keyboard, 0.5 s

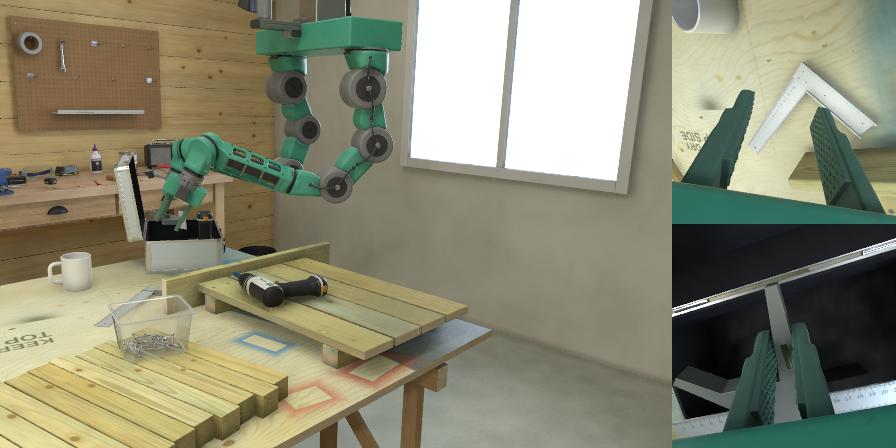R -571 424 1955, -36 93 -9, -24 0 97, 15. L -469 376 1660, -47 88 -7, 87 47 12, 50. Base. Camera 571, 1 21 98, 100 -3 0

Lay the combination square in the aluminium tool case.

R> a1 f98 x15
